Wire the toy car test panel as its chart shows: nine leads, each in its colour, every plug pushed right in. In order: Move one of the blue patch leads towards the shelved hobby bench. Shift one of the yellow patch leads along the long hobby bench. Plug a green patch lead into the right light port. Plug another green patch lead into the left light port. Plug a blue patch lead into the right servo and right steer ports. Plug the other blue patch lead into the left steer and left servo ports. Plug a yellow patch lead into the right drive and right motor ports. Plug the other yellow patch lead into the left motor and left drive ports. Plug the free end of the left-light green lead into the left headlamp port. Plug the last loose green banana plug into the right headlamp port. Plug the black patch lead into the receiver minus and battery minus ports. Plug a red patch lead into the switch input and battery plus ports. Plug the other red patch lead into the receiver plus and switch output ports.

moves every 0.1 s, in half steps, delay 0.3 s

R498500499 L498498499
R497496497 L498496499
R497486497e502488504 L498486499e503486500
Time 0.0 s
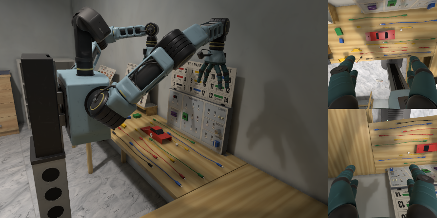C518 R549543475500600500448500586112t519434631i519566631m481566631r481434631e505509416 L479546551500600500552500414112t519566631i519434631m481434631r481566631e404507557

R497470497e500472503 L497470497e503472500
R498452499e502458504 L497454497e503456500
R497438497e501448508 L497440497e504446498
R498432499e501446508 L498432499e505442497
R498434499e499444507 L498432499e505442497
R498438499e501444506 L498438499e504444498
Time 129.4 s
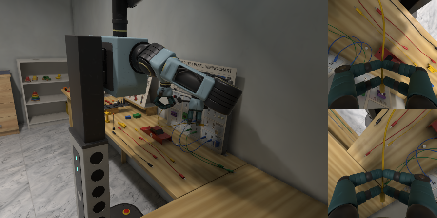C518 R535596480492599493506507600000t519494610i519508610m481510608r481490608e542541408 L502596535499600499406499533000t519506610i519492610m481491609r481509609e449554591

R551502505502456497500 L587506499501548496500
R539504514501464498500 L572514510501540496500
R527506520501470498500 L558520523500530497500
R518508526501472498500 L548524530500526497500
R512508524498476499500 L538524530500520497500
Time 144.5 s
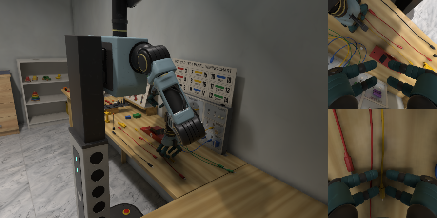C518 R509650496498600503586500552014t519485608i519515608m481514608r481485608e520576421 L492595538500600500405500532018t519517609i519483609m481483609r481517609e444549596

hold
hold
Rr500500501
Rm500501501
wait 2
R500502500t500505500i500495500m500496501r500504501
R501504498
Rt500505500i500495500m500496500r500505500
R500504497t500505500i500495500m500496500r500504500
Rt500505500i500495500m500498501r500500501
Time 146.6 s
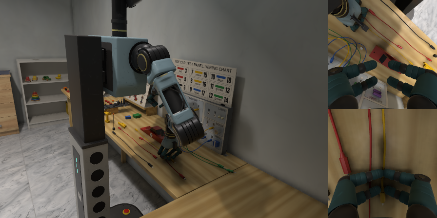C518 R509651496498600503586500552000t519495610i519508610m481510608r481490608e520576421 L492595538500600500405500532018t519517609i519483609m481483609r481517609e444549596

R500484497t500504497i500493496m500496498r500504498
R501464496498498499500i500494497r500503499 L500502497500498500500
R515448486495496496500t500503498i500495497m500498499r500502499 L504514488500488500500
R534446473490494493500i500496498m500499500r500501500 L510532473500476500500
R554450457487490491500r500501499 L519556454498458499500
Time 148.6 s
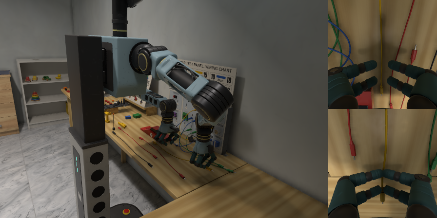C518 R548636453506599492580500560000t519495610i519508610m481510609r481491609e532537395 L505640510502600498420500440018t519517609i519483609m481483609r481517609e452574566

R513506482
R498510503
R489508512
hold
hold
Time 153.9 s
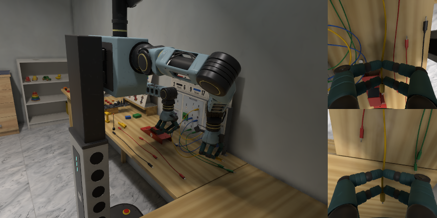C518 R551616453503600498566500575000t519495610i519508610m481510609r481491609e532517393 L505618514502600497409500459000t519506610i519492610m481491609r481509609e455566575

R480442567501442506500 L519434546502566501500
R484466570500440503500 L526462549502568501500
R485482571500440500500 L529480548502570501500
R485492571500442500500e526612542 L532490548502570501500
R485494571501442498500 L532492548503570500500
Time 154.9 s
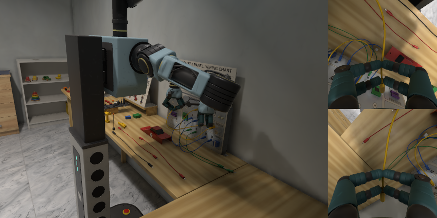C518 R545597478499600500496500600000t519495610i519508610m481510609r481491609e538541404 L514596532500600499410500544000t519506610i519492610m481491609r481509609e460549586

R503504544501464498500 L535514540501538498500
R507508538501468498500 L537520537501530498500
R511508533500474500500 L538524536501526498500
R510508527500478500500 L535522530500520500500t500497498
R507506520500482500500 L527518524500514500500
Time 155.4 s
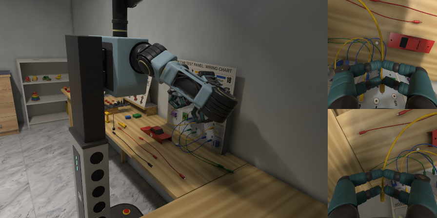C518 R544597490500600500465500594000t519495610i519508610m481510609r481491609e541550414 L521597541500600500431500573000t519506610i519492610m481491609r481509609e460546587

R503504512 L515512516
L504506508501504498500
hold
hold
hold
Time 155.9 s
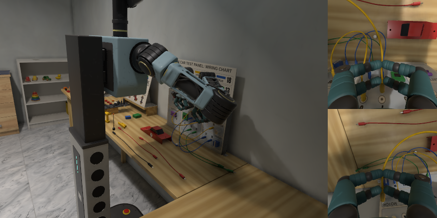C518 R546599494500600500453500588000t519495610i519508610m481510609r481491609e542552418 L528601547499600500440500580000t519506610i519492610m481491609r481509609e462546586

hold
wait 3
L504498505501504498500
L512498511502506497500
L515498513502508497500
L515500513
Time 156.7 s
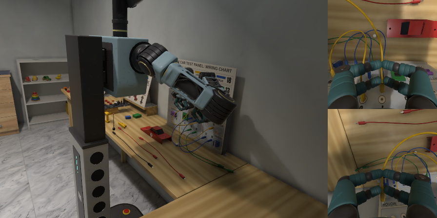C518 R546599494500600500453500588000t519495610i519508610m481510609r481491609e542552418 L528601547500600500441500581000t519506610i519492610m481491609r481509609e462546586

L511500513
L509498511
L507498508500500497500
hold
hold
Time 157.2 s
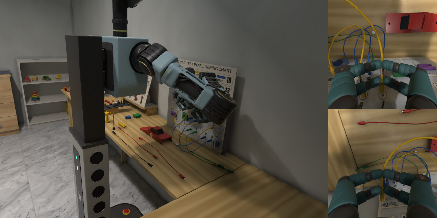C518 R546599494500600500453500588000t519495610i519508610m481510609r481491609e542552418 L531602549501600501444500583000t519506610i519492610m481491609r481509609e463545585

hold
hold
L502498504t500494496i500509494m500507495r500493495
L505498506t500490491i500516487m500514489r500486489
L510498510t500485485i500522477m500520479r500480479
L512498511t500484483i500523474m500521477r500479477
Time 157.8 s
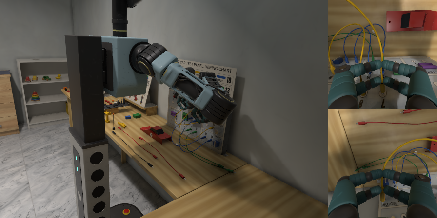C518 R546599494500600500453500588000t519495610i519508610m481510609r481491609e542552418 L532601550502600501444500583000t519506610i519492610m481491609r481509609e463545585

L515498513t500484484i500522475m500519479r500480479
L517498515m500520479
R500500503 L515500513i500522474m500520478r500480478
Lt500484484i500523474
L510502510r500480477
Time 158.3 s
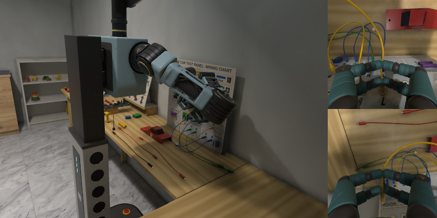C518 R546599494500600500453500588000t519495610i519508610m481510609r481491609e542552419 L534601551502600501444500583000t519505609i519494609m481493608r481507608e464544585

hold
hold
R497512518500496500500 L507502508r500480478
R490524535500494500500 L504500505t500490489i500517482m500515485r500485485
R481540560500488500500 L500500503t500502497i500502494m500502496r500498496
R474552580500486500500 L497496500t500511500i500491499m500491501r500509501
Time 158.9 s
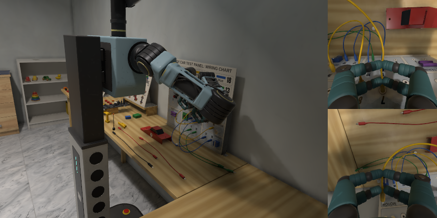C518 R546598494500600500453500588000t519495610i519508610m481510609r481491609e542552419 L534601551502600501444500583000t519505609i519494609m481493608r481507608e464544584

R469558589500484500500 L494490498t500512501i500488501m500489502r500511502
R469558586501484498500 L491478496t500512502i500487502m500488503r500512502e500486507
R480552575501486498500 L476464485499498502500t500505501i500493502m500494502r500508502
R494544562 L461452476500494500500t500501500i500498500r500502500
R513538549501494498500 L433458463499484502500
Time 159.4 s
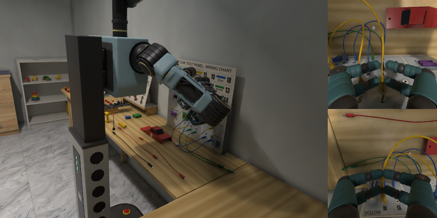C518 R542609509499600500445500583000t519495610i519508610m481510609r481491609e542561433 L534600551502600501444500583015t519516609i519485609m481484609r481516609e464544585

R526532542 L410470454499472502500i500501500m500501500
R531526532 L391484450498462503500r500499500
R528522523 L382490448498456503500
R517512515 L377496455498452503500
L377498465498452503500
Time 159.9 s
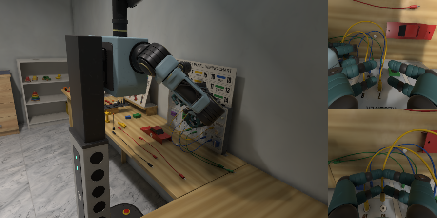C518 R543616519500600500441500581000t519495610i519508610m481510609r481491609e541564442 L523593545502600501436501577019t519518609i519483609m481482609r481518609e461543589

L379504489498450503500
L386508513498452503500
L404510534498458503500e413504541
L423510545499464504500
L445508541500474503500
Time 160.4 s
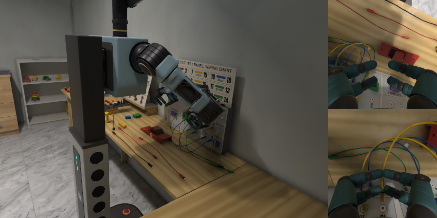C518 R546619521500600500441500580000t519495610i519508610m481510609r481491609e540564445 L497593539501600500413501549018t519518609i519483609m481483609r481517609e446549595

L462508532500482503500
L479504519
hold
L496500502500498500500
hold
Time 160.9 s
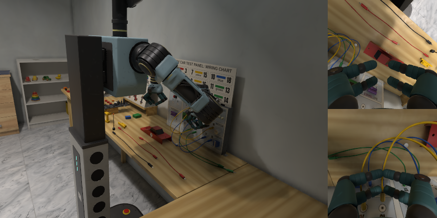C518 R546619522500600500441500580000t519495610i519508610m481510609r481491609e540564445 L486595546500600500406500533018t519518609i519483609m481483609r481517609e434548601

L498500499
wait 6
L500500497
hold
hold
hold
R505500504501502498500
R511500508502502497500
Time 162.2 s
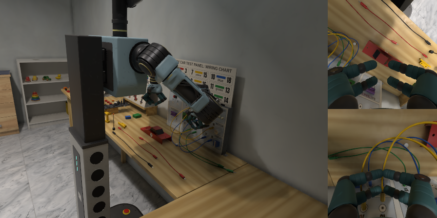C518 R546619522500600500441500580000t519495610i519508610m481510609r481491609e540564445 L486595547500600500405500532018t519518609i519483609m481483609r481517609e433548601

R516500512
R516500512502500497500
R515500511
R513500509
hold
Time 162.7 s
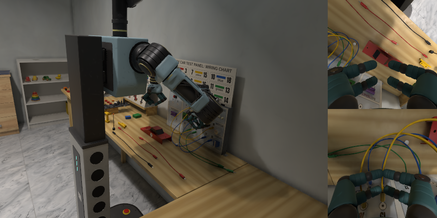C518 R548619523501600501441500581000t519495610i519508610m481510609r481491609e541564446 L486595547500600500405500532018t519518609i519483609m481483609r481517609e433548601

hold
hold
hold
hold
R503498502t500506495i500491493m500493495r500507495
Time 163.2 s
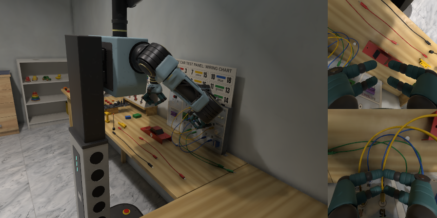C518 R550619525502600502441500581000t519495610i519508610m481510609r481491609e541563448 L486595547500600500405500532018t519518609i519483609m481483609r481517609e433548601

R508496503t500511491i500484486m500486488r500514488
R512496507t500515485i500478476m500480479r500520479
R516498509t500516484i500477474m500479478r500521478
R516498512i500477475m500481480r500519480
R518498513m500481479r500519479
R516500512i500477475
Rt500516484 L502500501
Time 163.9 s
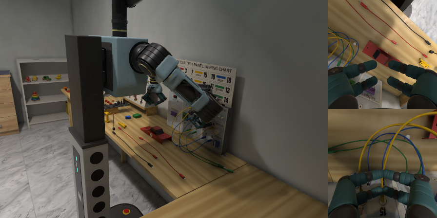C518 R551619525502600501441500581000t519496609i519506609m481507607r481493607e541563449 L486595546500600500405500532018t519518609i519483609m481483609r481517609e433548601

hold
hold
R509500504t500515484i500478475
R504500501t500510489i500483483m500486486r500514486
R501496498t500498497i500498495m500499497r500501497
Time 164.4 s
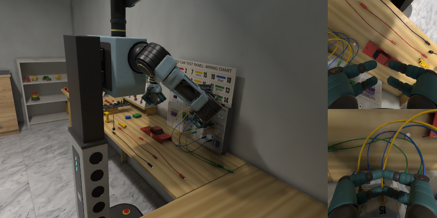C518 R552619526502600502441500581000t519496609i519506609m481507607r481493607e541563450 L485595546500600500405500532018t519518609i519483609m481483609r481517609e433548601

R498492499t500488500i500509500m500509502r500491502
R494482495t500487501i500512501m500511502r500489502
R487470488500502500500t500488502i500513502m500512503r500488503
R470460470499512502500t500495501i500507502m500507502r500493502
R453454449499524502500t500499500i500502500m500502500r500498500
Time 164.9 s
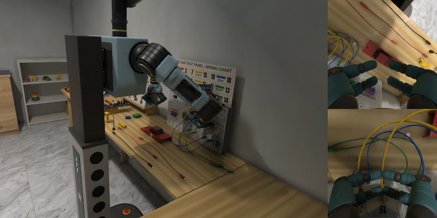C518 R552618526502600502441500581008t519487608i519511608m481512608r481488608e541563449 L486595547500600500405500532018t519518609i519483609m481483609r481517609e433548601

R441462425499546502500t500501500m500499500
R439478408498564503500i500499500r500501500
R458504398498584506500t500501500
R490526396498596506500
R530548408498602506500
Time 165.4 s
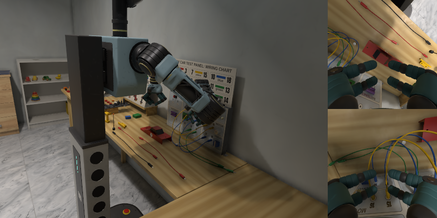C518 R544611516502600501459500591019t519482609i519518609m481518609r481482609e541563439 L486595547500600500405500532018t519518609i519483609m481483609r481517609e433548601

R561560420499600504500
R582568431499598504500
R592570436500594503500
R592570439500590503500
R585570441500582500500
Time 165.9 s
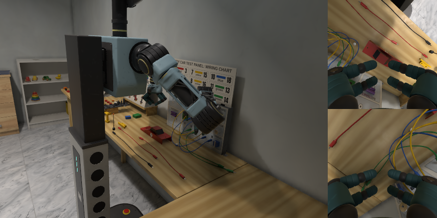C518 R548618499499600501519500598018t519483609i519517609m481517609r481483609e536564425 L486595547500600500405500532018t519518609i519483609m481483609r481517609e433548601

R567572452500566500500
R548572465501546498500
R527564480501526498500
R511552491
R502532497
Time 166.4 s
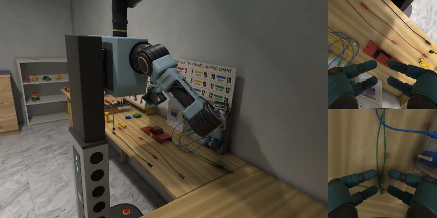C518 R565634488497600502571501570018t519483609i519517609m481517609r481483609e532565419 L486595547500600500405500532018t519518609i519483609m481483609r481517609e433548601

hold
hold
hold
hold
hold
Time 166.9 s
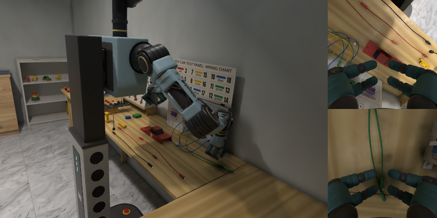C518 R567641486497600503575500566018t519483609i519517609m481517609r481483609e531567421 L486595547500600500405500532018t519518609i519483609m481483609r481517609e433548601

hold
R493512510
R487526521
R484536525
R485536524
R489534515
R495530506
R496524502
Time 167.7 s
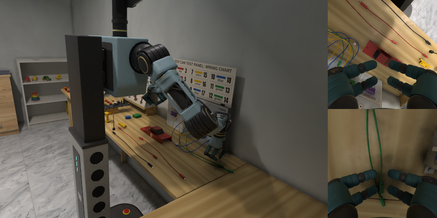C518 R566644489498600502575500567018t519483609i519517609m481517609r481483609e531569423 L486595547500600500405500532018t519518609i519483609m481483609r481517609e433548601

R498518499
R498510499
R501504496
R503500490
R507502483
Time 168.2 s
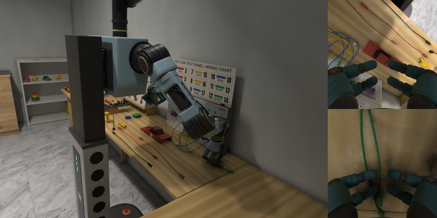C518 R565651491498600503575500567018t519483609i519517609m481517609r481483609e529571427 L486595547500600500405500532018t519518609i519483609m481483609r481517609e433548601

R509502477
R509502477
R506500482
Rm500501501
R501500496r500499501
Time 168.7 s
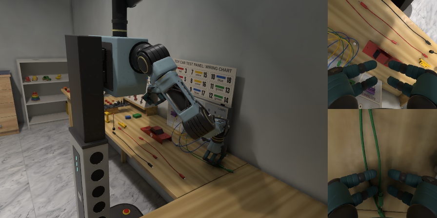C518 R566651488498600502575500567018t519483609i519517609m481517609r481483609e529571425 L486595547500600500405500532018t519518609i519483609m481483609r481517609e433548601

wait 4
Rm500502502r500498502
Rt500502500i500498500m500499502r500501502
R502502497t500505500i500495500m500496501r500504501
R504504495t500505500i500495500m500495500r500505500
Rt500505500i500495500m500495500r500505500
R502504497t500505500i500495500m500495500r500505500
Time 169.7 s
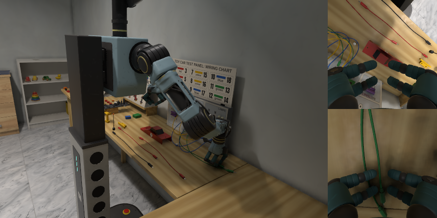C518 R567651487498600502575500567016t519484609i519516609m481516609r481484609e529570424 L486595547500600500405500532018t519518609i519483609m481483609r481517609e433548601

Rt500505500i500495500m500496501r500504501
Rt500505500i500495500m500501501r500499501
Rt500505500i500495500
Rt500505500i500495500
Rt500505500i500495500
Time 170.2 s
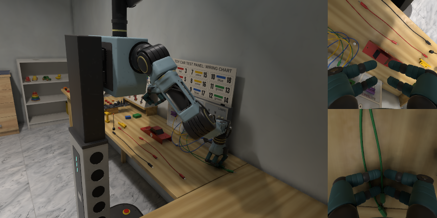C518 R567651486498600502575500567001t519492609i519509609m481510608r481490608e530570424 L486595547500600500405500532018t519518609i519483609m481483609r481517609e433548601

Rt500501499i500499499m500500501r500500501
Rt500502498i500496497m500497499r500503499
Rt500504496i500493495m500494497r500506497
Rt500505496m500494496r500506496
Ri500493495r500505497
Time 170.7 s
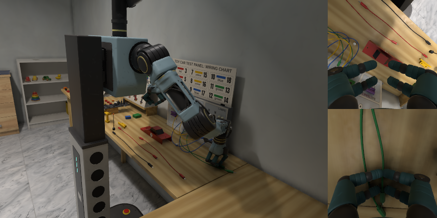C518 R568651486498600503575500567000t519494610i519508610m481511609r481489609e530570424 L486595547500600500405500532018t519518609i519483609m481483609r481517609e433548601

hold
hold
Rm500496498
R497494498i500494496r500503498
R494476495t500503498i500495497m500497499r500503499
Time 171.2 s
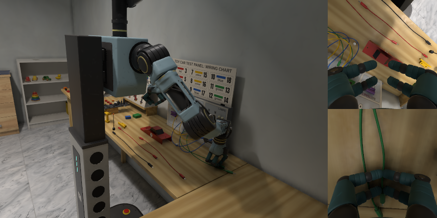C518 R568651486498600503575500567000t519495609i519507609m481509607r481491608e530570424 L486595547500600500405500532018t519518609i519483609m481483609r481517609e433548601

R492452494i500496498m500498500r500502500
R488428493500498500500t500502499m500499500r500501500
R484408495498496499500
R480390497498492499500
R480374500498490499500i500496498
R477366501498488499500e526454472
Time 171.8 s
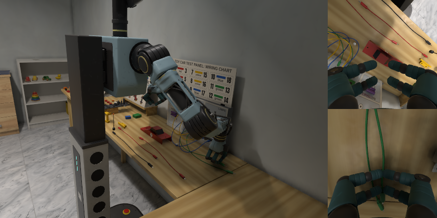C518 R567645485498600503574500567000t519494609i519507609m481509609r481491609e530568421 L486595547500600500405500532018t519518609i519483609m481483609r481517609e433548601

R477362501497486498500t500503498
R473362503496482499500
R469368509496476499500
R457382521497460500500
R449404532498446499500
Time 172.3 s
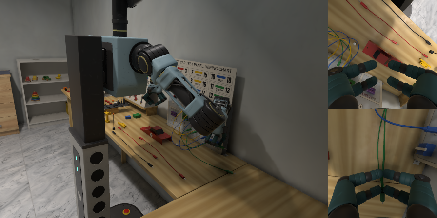C518 R562619485500600502569499572000t519494610i519507610m481510609r481491609e535558413 L486595547500600500405500532018t519518609i519483609m481483609r481517609e433548601

R444432543500434500500
R442458549500426500500
R442476552499424502500e521508550
R444484553499424502500e525498551
R447488553499424502500e525496553
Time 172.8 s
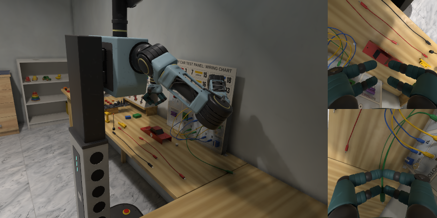C518 R554598490501600500543499590000t519494610i519507610m481510609r481491609e539556417 L486595547500600500405500532018t519518609i519483609m481483609r481517609e433548601

R451490556500424500500e529488556
R458494561500424500500e526490559
R466496564502424501500
R474498565502428501500
R486502564502436501500
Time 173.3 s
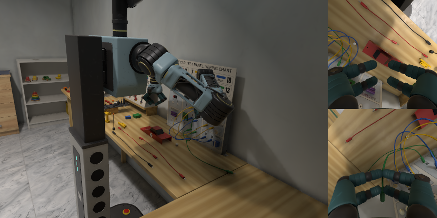C518 R544596500500600500496500600000t519494610i519507610m481510609r481491609e543556425 L486595547500600500405500532018t519518609i519483609m481483609r481517609e433548601

R499510559500448500500
R514516552500462500500
R526522546501476498500
R532524538
R533522529
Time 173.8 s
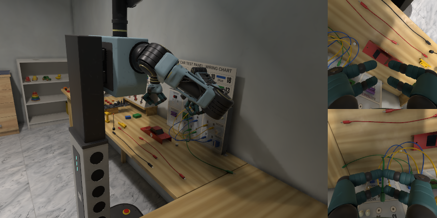C518 R540596514500600500447500585000t519494610i519507610m481510609r481491609e546556441 L486595547500600500405500532018t519518609i519483609m481483609r481517609e433548601

R527518520
hold
hold
R500500500500500500500
hold
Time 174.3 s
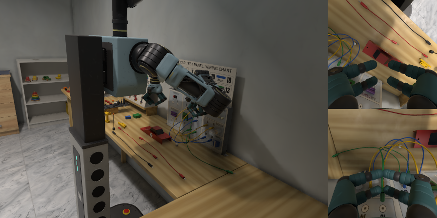C518 R545601521500600500441500581000t519494610i519507610m481510609r481491609e546556445 L486595547500600500405500532018t519518609i519483609m481483609r481517609e433548601

hold
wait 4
R505500504501500498500
R511500508502502497500
R516500512
R516498512
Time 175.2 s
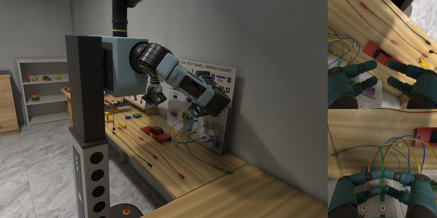C518 R546601522500600500441500581000t519494610i519507610m481510609r481491609e546556446 L486595547500600500405500532018t519518609i519483609m481483609r481517609e433548601

R515498511501500498500
R510498510
R507500508
hold
hold
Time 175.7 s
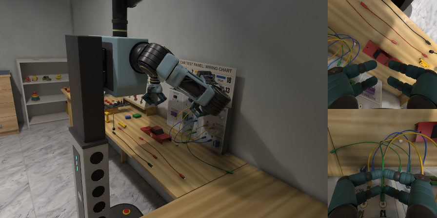C518 R550601524501600501441500581000t519494610i519507610m481510609r481491609e546555447 L486595547500600500405500532018t519518609i519483609m481483609r481517609e433548601

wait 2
R504498501t500505496i500492494m500494496r500506496
R508496503t500510491i500485487m500487489r500513489
R511496505t500515485i500479477m500480480r500520480
R513498509t500516484i500477474m500479477r500521478
R516498512i500478475m500481480r500519480
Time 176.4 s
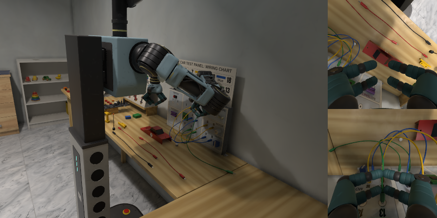C518 R550601525502600501441500581000t519495609i519507609m481509608r481491608e546555448 L486595547500600500405500532018t519518609i519483609m481483609r481517609e433548601

R518498513m500481479r500519479
R516500512i500478475
hold
hold
hold
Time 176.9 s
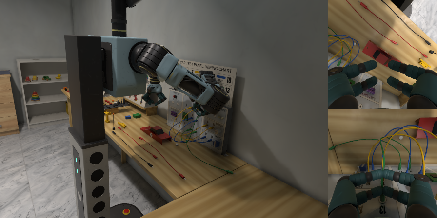C518 R552601526501600501441500581000t519495609i519506609m481507607r481493607e546555450 L486595546500600500405500532018t519518609i519483609m481483609r481517609e433548601

hold
R509500504t500514486i500480478m500483482r500517482
R506500502t500504494i500490490m500492492r500508492
R502498501t500492499i500505498m500505500r500495500
R498492499t500488500i500511500m500510502r500490502
R494482495t500487502i500513502m500512503r500488503
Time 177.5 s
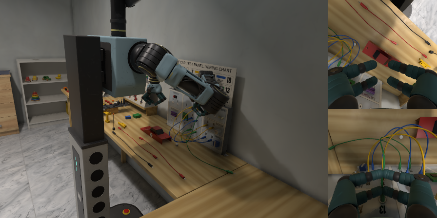C518 R552601526502600501441500581000t519495608i519506609m481507607r481493607e546555450 L485595546500600500405500532018t519518609i519483609m481483609r481517609e433548601

R488472489500502500500t500492502i500509502m500511503r500489503
R471460472500510500500t500498501i500504501m500505501r500496501
R455452452500520500500m500501500
R442462430499540502500m500499500e508484442
R439478411498558503500r500501500e504486424
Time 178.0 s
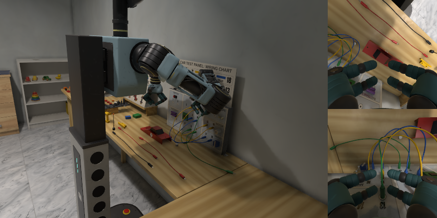C518 R551598525502600501442500582019t519482609i519517609m481519609r481481609e547554448 L486595547500600500405500532018t519518609i519483609m481483609r481517609e433548601

R451506397498570506500m500499500r500501500e495488405
R475528392498574506500
R510552398498570506500
R542568409499562504500
R562580419498554503500
